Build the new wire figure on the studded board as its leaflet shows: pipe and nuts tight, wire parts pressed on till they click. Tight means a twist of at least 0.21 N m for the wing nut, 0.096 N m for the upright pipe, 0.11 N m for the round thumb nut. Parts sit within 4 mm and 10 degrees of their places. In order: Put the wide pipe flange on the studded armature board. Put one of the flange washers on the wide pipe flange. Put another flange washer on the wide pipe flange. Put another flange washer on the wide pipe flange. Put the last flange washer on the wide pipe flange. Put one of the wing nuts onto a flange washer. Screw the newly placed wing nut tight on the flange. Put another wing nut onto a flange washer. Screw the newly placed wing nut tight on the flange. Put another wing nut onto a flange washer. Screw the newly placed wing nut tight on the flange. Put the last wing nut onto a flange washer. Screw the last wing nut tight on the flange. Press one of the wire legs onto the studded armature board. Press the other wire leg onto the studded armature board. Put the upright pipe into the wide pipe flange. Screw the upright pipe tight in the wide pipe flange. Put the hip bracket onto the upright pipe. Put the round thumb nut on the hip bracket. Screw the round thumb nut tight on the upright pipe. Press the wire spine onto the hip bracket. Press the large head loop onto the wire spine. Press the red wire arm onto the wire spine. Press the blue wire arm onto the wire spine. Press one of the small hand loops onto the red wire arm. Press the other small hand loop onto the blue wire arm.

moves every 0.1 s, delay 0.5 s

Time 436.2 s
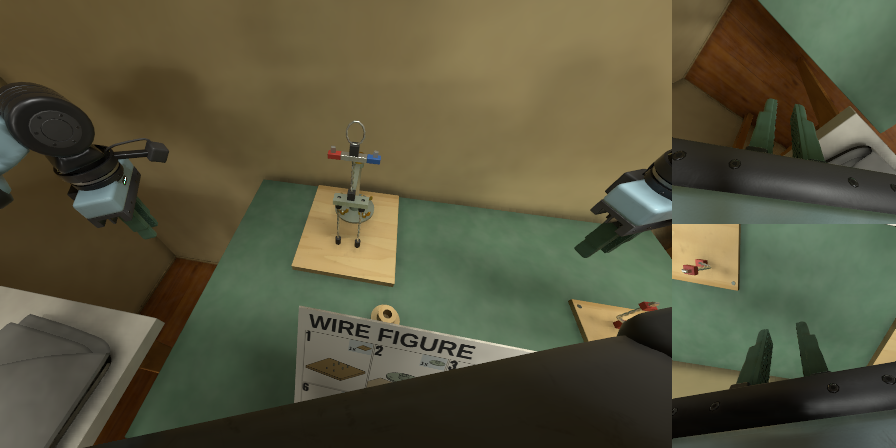C552 R604589300504600499401504485027e646547236 L412597322500600500533500406017e371540257 E490552

R529517489500508500500e497506479
R517511494e498503490
R507505498500501499500e499503497
Re500501498
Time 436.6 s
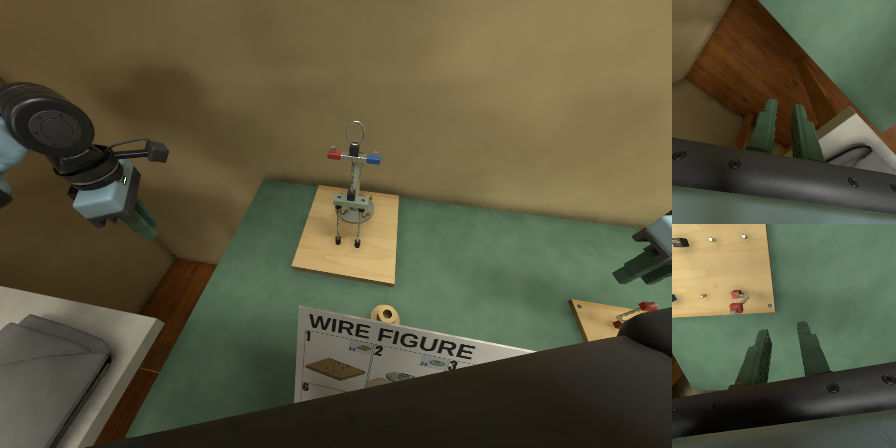C552 R621598294505600499400505507030e646551223 L412597322500600500533500406017e371540256 E490552

hold
hold
R501507500
R502514500500501500500
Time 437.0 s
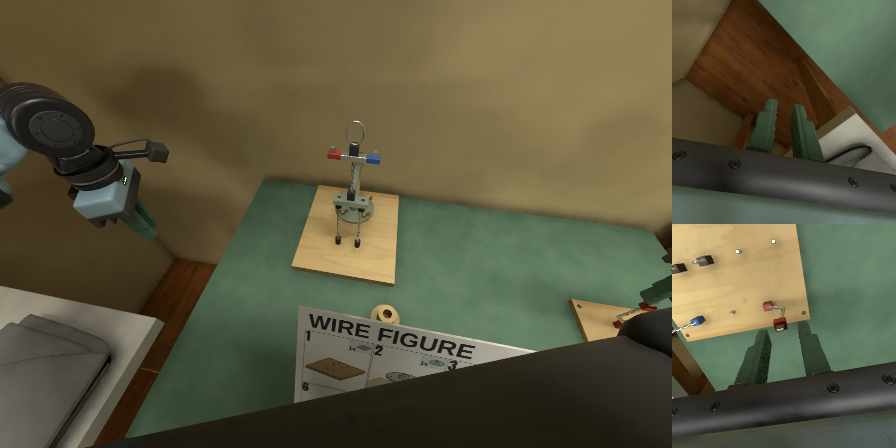C552 R633605288505600498402506519030e644553214 L412597322500600500533500406017e371540257 E490552

R502516500
R501514500
R500508500
hold
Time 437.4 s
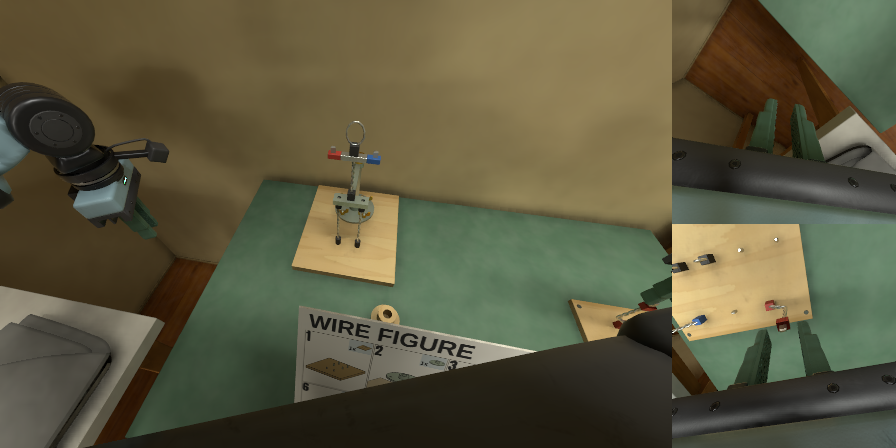C552 R634605288506600499402506519030e644553214 L412597322500600500533500406017e371540257 E490552

R500500500
hold
R500500500500500500470
hold
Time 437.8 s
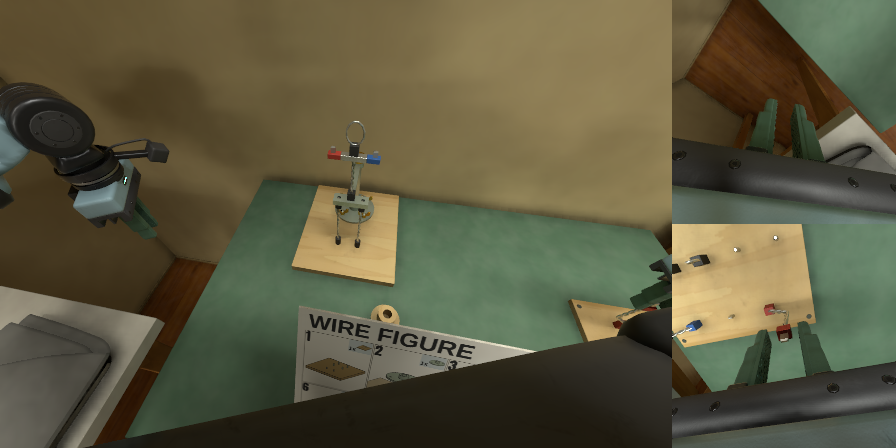C552 R635611288506600499402506520030e644553214 L412597322500600500533500406017e371540257 E490552

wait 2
R500499500
R499492500
R497485501e500502501
R489482502e501501504
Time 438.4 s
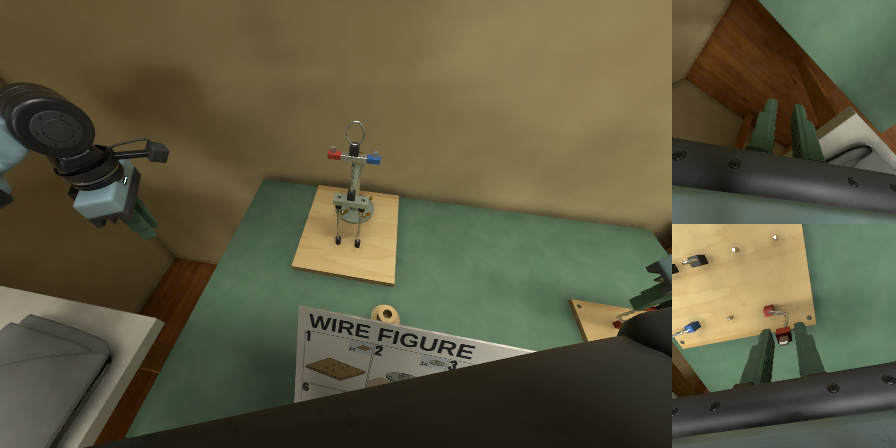C552 R635612288506600499402506520016e644553214 L412597322500600500533500406017e371540257 E490552

R478481504e502499509
R466479506e503497517
R458476509500500501500e503496525
R454475510
